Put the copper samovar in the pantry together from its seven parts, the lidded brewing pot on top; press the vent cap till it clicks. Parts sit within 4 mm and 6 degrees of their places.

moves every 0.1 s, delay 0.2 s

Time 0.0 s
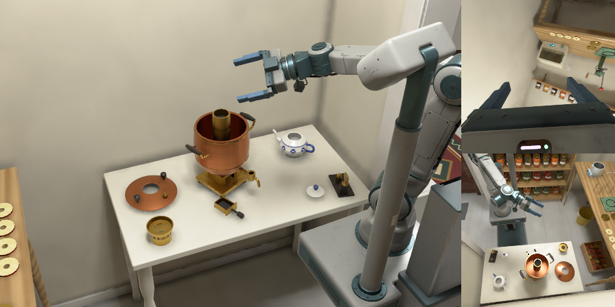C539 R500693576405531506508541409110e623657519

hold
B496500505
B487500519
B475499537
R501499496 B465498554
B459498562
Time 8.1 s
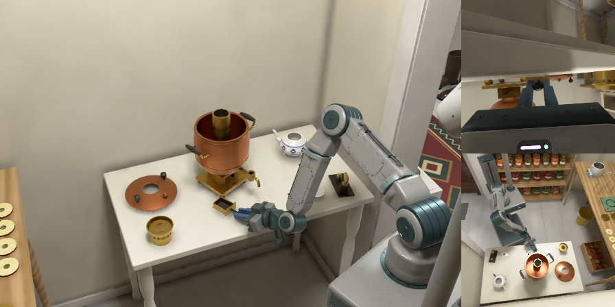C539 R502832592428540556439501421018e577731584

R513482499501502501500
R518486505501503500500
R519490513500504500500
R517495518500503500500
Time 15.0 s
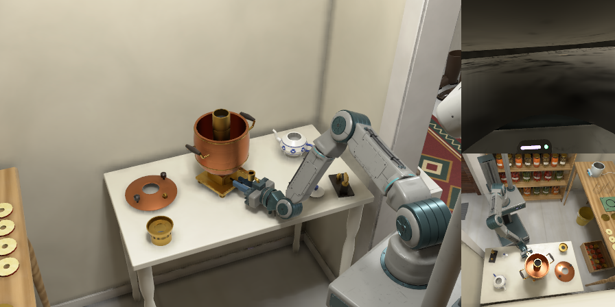C539 R501825624427509567433502426018e585741589

hold
R499499499500500500540
R499499499500500500540
R500499500500500500529
hold
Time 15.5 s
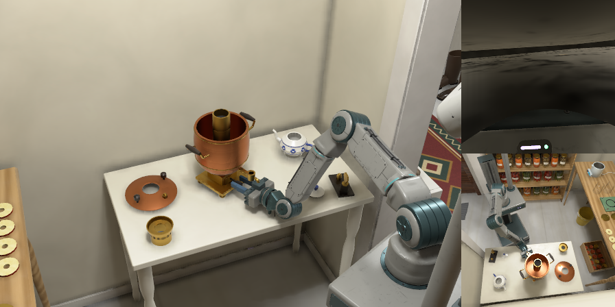C539 R501824624427510567433502426058e585741589

R502500499
R506500494
R513499488
R523498479
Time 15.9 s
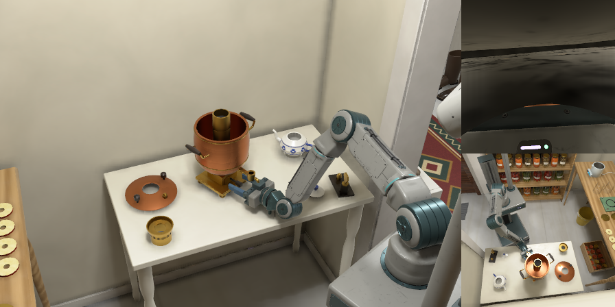C539 R502824623427510567433502426062e585741589

R531497471
R536496466e512492503
R539496465500500499500e511492502
R540496467500501494500e511488501
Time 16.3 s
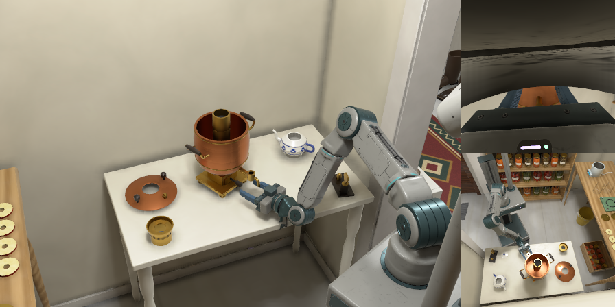C539 R515823611427510567433502426062e590738590

R540496475500502488500e510478499
R539493490499503479500e507458492
R537491503498504472500e505440484
R535489514497503469500e503431475
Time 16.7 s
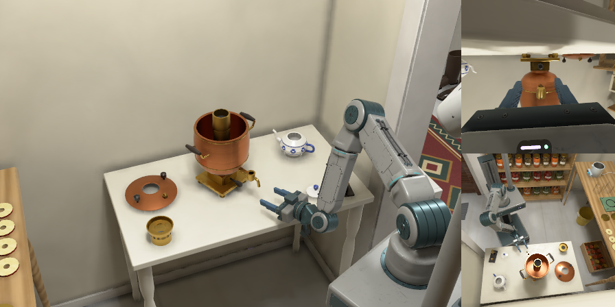C539 R532821601432524569432514428062e595727589

R533488519495502468500
R530486521494500468500
R529486521493499469500
R529486521492498469500
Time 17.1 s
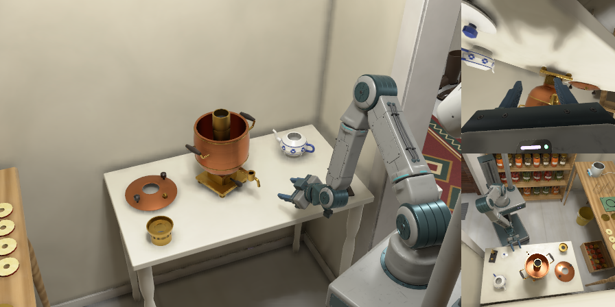C539 R546816608452556568443539427062e596698576

R530485519491497470500
R530485517489495470500
R530485516488495471500
R527487513488494475500
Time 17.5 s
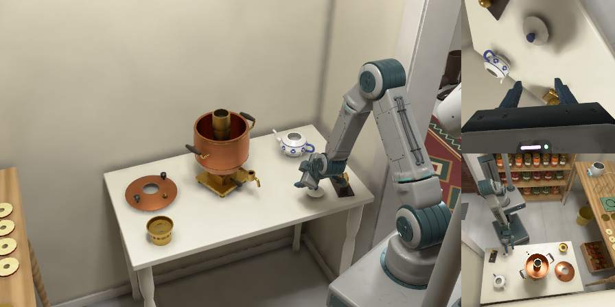C539 R560810616479580557468549419062e591681558

R524488511488494478500
R527489510487494477500e446514472
R530489509485492476500e455520483
R537493507483492475500e466524497
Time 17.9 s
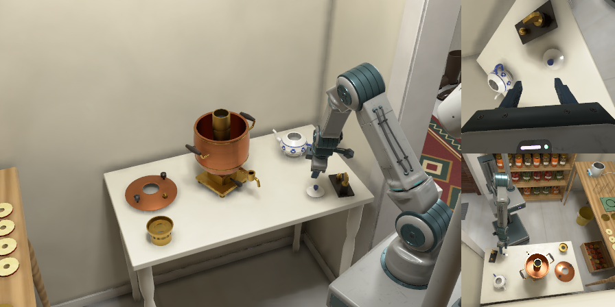C539 R572805621505592539492539408062e571681544

R538498505482492476500
R534506503482493479500
R528512501484494483500
R520514501489496489500
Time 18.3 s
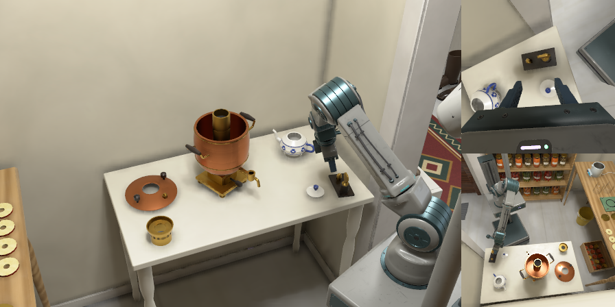C539 R587804623533593516513513402062e560691547

R512512501495498494500
R505508500
hold
R500500500500500500500
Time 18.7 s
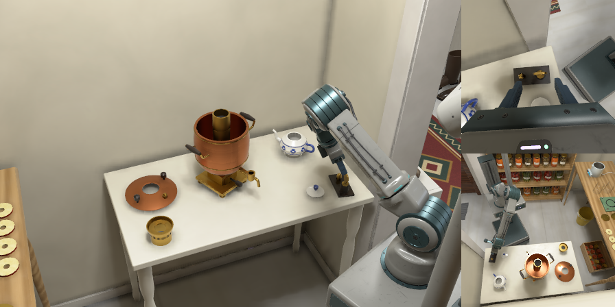C539 R593809623542590508518500402062e557698552

hold
R500500500
R502503500
R505508500499499500500
R508515500
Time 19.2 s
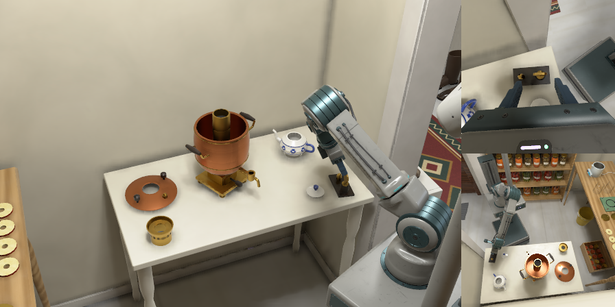C539 R593809623542590508518500402062e557699552

R511522500499500500500
R512524501499500500500
R511521502
R507516501
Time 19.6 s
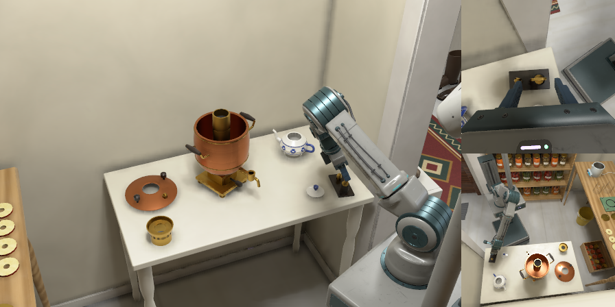C539 R598818623543590507519498402062e558703557

R505510501
R502505500
hold
R500500500
